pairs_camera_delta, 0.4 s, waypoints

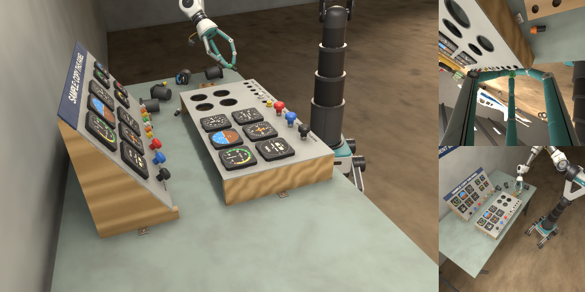R 40 -313 1333, 53 84 -11, 70 -36 62, 13, tips 0 -12 199, 11 7 200, -12 6 199. Base. Camera 1392, -8 -85 -53

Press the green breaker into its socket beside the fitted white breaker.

position x=+20 y=+15 z=-26 rotation rx=-11.0 ry=-26.1 rz=+6.2 grip=-12 thumb thumb_x=+1 thumb_y=+11 thumb_z=-3 index index_x=-15 index_y=-11 index_z=-6 middle middle_x=+11 middle_y=-6 middle_z=-4 | base forward=+0 left=+0 turn_left=+0.0
